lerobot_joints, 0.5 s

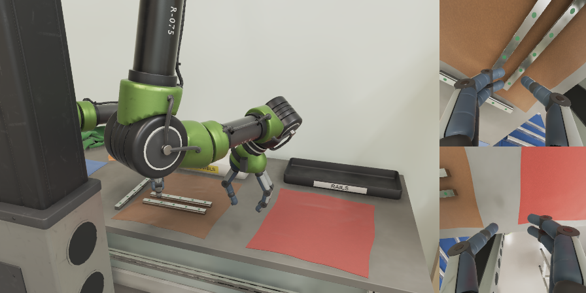R joints 28 -21 111 37 -107 69, 299 -266 101, 0 0 -100, -2 -100 0, 49, tips 0 -34 146, 12 33 147, -12 32 147. L joints -25 2 81 33 -105 59, 373 23 51, 0 0 -100, -85 -52 0, 27, tips 0 22 146, 12 -22 146, -12 -22 146. Torso joints 835. Base. Camera -478 -460 566, 88 30 -37, 32 -95 0
{"right_j1.pos": 28.0, "right_j2.pos": -20.8, "right_j3.pos": 110.9, "right_j4.pos": 36.6, "right_j5.pos": -106.8, "right_j6.pos": 68.8, "right_grip.pos": 39, "right_thumb_x.pos": 0.0, "right_thumb_y.pos": -33.5, "right_thumb_z.pos": 145.8, "right_index_x.pos": 11.5, "right_index_y.pos": 32.8, "right_index_z.pos": 146.8, "right_middle_x.pos": -11.5, "right_middle_y.pos": 32.3, "right_middle_z.pos": 146.9, "left_j1.pos": -24.6, "left_j2.pos": 2.1, "left_j3.pos": 81.0, "left_j4.pos": 33.3, "left_j5.pos": -105.4, "left_j6.pos": 58.7, "left_grip.pos": 21, "left_thumb_x.pos": 0.0, "left_thumb_y.pos": 22.5, "left_thumb_z.pos": 145.7, "left_index_x.pos": 11.5, "left_index_y.pos": -21.6, "left_index_z.pos": 146.3, "left_middle_x.pos": -11.5, "left_middle_y.pos": -21.5, "left_middle_z.pos": 146.4, "t1.pos": 834.6, "forward.pos": 0.0, "left.pos": 0.0, "turn_left.pos": 0.0}

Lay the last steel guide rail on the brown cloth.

{"right_j1.pos": 27.9, "right_j2.pos": -20.7, "right_j3.pos": 110.8, "right_j4.pos": 36.6, "right_j5.pos": -106.7, "right_j6.pos": 68.8, "right_grip.pos": 39, "right_thumb_x.pos": 0.0, "right_thumb_y.pos": -33.1, "right_thumb_z.pos": 145.9, "right_index_x.pos": 11.5, "right_index_y.pos": 33.1, "right_index_z.pos": 146.8, "right_middle_x.pos": -11.5, "right_middle_y.pos": 32.6, "right_middle_z.pos": 146.9, "left_j1.pos": -15.5, "left_j2.pos": -2.8, "left_j3.pos": 86.5, "left_j4.pos": 37.1, "left_j5.pos": -97.8, "left_j6.pos": 70.7, "left_grip.pos": 21, "left_thumb_x.pos": 0.0, "left_thumb_y.pos": 21.8, "left_thumb_z.pos": 144.9, "left_index_x.pos": 11.5, "left_index_y.pos": -22.3, "left_index_z.pos": 146.3, "left_middle_x.pos": -11.5, "left_middle_y.pos": -21.1, "left_middle_z.pos": 146.3, "t1.pos": 834.6, "forward.pos": 0.0, "left.pos": 0.0, "turn_left.pos": 0.0}
